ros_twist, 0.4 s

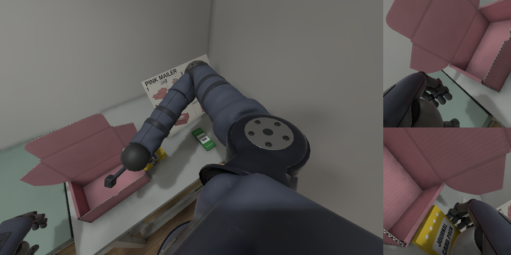R 395 -210 897, -12 -32 -94, 96 -27 -3, 69, tips 14 6 125, 21 90 126, 4 90 125, -12 85 121, -28 86 109. L 448 147 938, 23 14 -96, -76 64 -9, 34, tips 15 -22 124, 21 -71 125, 4 -71 126, -12 -71 121, -27 -74 109. Base. Head -55 50. Camera 94 -64 1419, 37 -53 -76, -82 -57 0

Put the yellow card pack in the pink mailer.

right_twist: {linear: {x: 0.037, y: 0.124, z: 0.086}, angular: {x: 0.04, y: 0.01, z: 0.45}}
right_gripper: {position: 0.054}
right_thumb: {thumb_x: 0.000, thumb_y: 0.000, thumb_z: 0.000}
right_index: {index_x: 0.000, index_y: 0.000, index_z: 0.000}
right_middle: {middle_x: 0.000, middle_y: 0.000, middle_z: 0.000}
right_ring: {ring_x: 0.000, ring_y: 0.000, ring_z: 0.000}
right_little: {little_x: 0.000, little_y: 0.000, little_z: 0.000}
left_twist: {linear: {x: 0.000, y: 0.000, z: 0.000}, angular: {x: 0.00, y: 0.00, z: 0.00}}
left_gripper: {position: 0.033}
left_thumb: {thumb_x: 0.000, thumb_y: 0.000, thumb_z: 0.000}
left_index: {index_x: 0.000, index_y: 0.000, index_z: 0.000}
left_middle: {middle_x: 0.000, middle_y: 0.000, middle_z: 0.000}
left_ring: {ring_x: 0.000, ring_y: 0.000, ring_z: 0.000}
left_little: {little_x: 0.000, little_y: 0.000, little_z: 0.000}
cmd_vel: {linear: {x: 0.000, y: 0.000}, angular: {z: 0.000}}
head: {pan: 0.00, tilt: 0.00}
